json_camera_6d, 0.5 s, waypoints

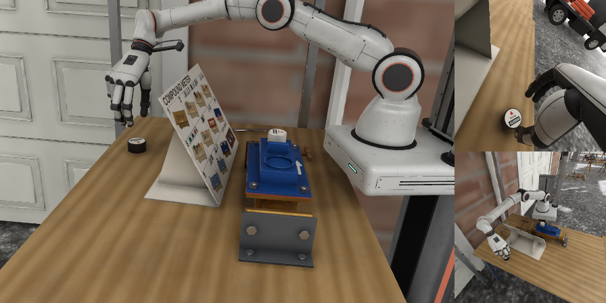R -283 -111 1212, -5 91 40, -37 36 -86, 70, tips 21 21 177, 34 112 178, 9 112 178, -14 57 94, -30 55 84. Base. Camera 516, 6 -91 -40
{"arm": {"position": [-0.283, -0.111, 1.212], "rotation": [0.929, 0.192, -0.317, -0.367, 0.359, -0.858], "gripper": 0.070, "thumb": [0.021, 0.021, 0.177], "index": [0.034, 0.112, 0.178], "middle": [0.009, 0.112, 0.178], "ring": [-0.014, 0.057, 0.094], "little": [-0.030, 0.055, 0.084]}, "base": [0.000, 0.000, 0.000]}

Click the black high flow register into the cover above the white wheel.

{"arm": {"position": [-0.285, -0.036, 1.245], "rotation": [0.949, 0.173, -0.263, -0.310, 0.368, -0.877], "gripper": 0.070, "thumb": [0.021, 0.021, 0.177], "index": [0.034, 0.112, 0.178], "middle": [0.009, 0.112, 0.178], "ring": [-0.014, 0.057, 0.093], "little": [-0.030, 0.055, 0.084]}, "base": [0.000, 0.000, 0.000]}
